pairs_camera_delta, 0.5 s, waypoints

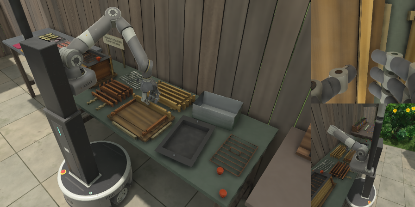R -36 -20 1565, 10 77 64, 67 -52 53, 21, tips 0 -23 176, 30 21 178, 0 21 178, -30 21 178. Base. Camera 1016, -4 -80 -59

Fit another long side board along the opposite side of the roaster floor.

position x=+51 y=-57 z=+31 rotation rx=-0.6 ry=-0.4 rz=+0.8 grip=+1 thumb thumb_x=+0 thumb_y=+0 thumb_z=+0 index index_x=+0 index_y=+0 index_z=+0 middle middle_x=+0 middle_y=+0 middle_z=+0 ring ring_x=+0 ring_y=+0 ring_z=+0 | base forward=+0 left=+0 turn_left=+0.0
